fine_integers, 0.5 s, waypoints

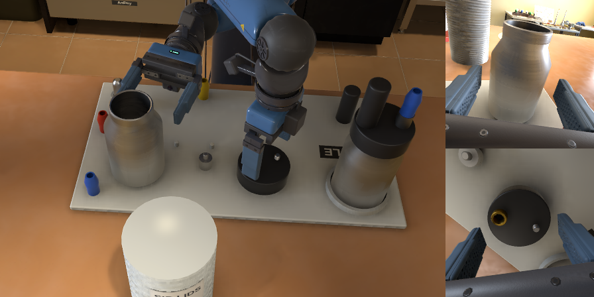R 629 76 76, 0 0 -100, -88 48 0, 94. L 583 -128 107, 96 -25 -9, -25 -97 0, 94. Camera 1193 20 736, -65 -2 -76, -9 99 5
62863,7556,7564,-16061,26966,-10,9400,58290,-12773,10672,21821,-2782,19959,9400

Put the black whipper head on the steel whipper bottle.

62883,7420,3268,-16037,26974,-5,9400,58301,-12763,10660,21824,-2782,19958,9400
